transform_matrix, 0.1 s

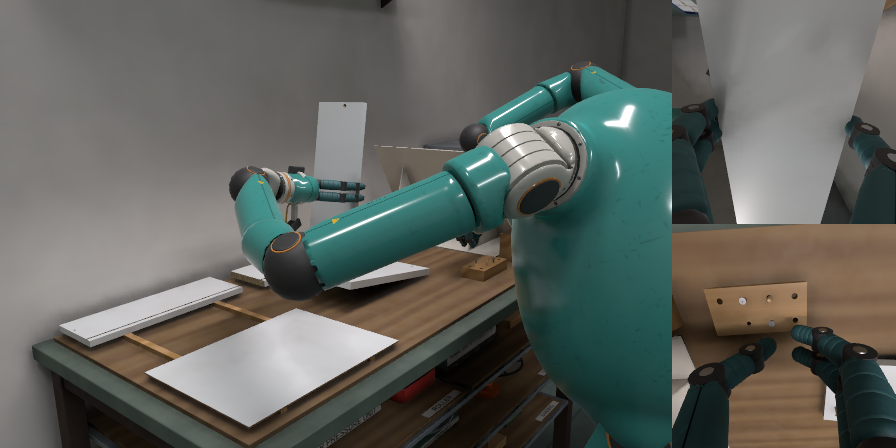R 418 -198 96, 0 2 -100, -10 99 2, 13, tips 0 -16 145, 12 15 147, -12 15 147. L 529 137 252, 12 -98 -17, 99 12 1, 110, tips 0 65 146, 12 -63 147, -12 -63 147. Base. Camera -387 979 480, 71 -66 -24, -68 -73 -3
right matrix: -0.995 -0.099 -0.003 0.418 -0.099 0.995 0.021 -0.198 0.001 0.021 -1.000 0.096; gripper: 0.013; thumb: 0.000 -0.016 0.145; index: 0.012 0.015 0.147; middle: -0.012 0.015 0.147
left matrix: -0.015 0.992 0.122 0.529 0.167 0.123 -0.978 0.137 -0.986 0.006 -0.168 0.252; gripper: 0.110; thumb: 0.000 0.065 0.146; index: 0.012 -0.063 0.147; middle: -0.012 -0.063 0.147
base: 0.000 0.000 0.000

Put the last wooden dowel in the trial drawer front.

right matrix: -0.995 -0.099 -0.006 0.392 -0.099 0.995 -0.002 -0.214 0.007 -0.001 -1.000 0.095; index: 0.012 0.014 0.147; middle: -0.012 0.014 0.146
left matrix: -0.014 0.992 0.123 0.529 0.168 0.123 -0.978 0.137 -0.986 0.007 -0.168 0.253; gripper: 0.096; thumb: 0.000 0.025 0.146; index: 0.012 -0.028 0.148; middle: -0.012 -0.030 0.148
